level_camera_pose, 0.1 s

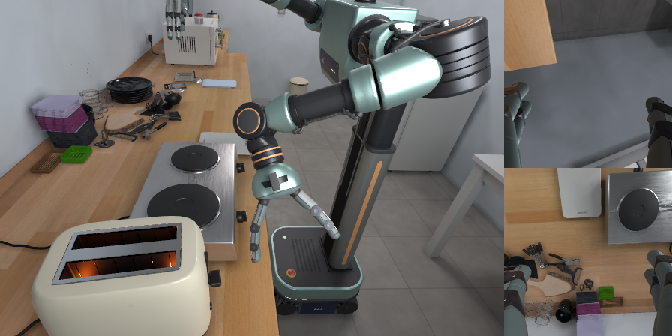R -220 153 967, 0 100 0, 4 0 -100, 126, tips 0 -75 146, 12 74 147, -12 74 147. L 98 404 356, 33 74 -59, 94 -34 10, 126, tips 0 76 146, 12 -74 146, -12 -74 146. Camera 1478, 3 56 83, 100 -5 0
R445538492500600500504500400126t500500500i500500500m500500500 L524601339533574441594466510126t500500500i500500500m500500500

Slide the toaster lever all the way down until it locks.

done
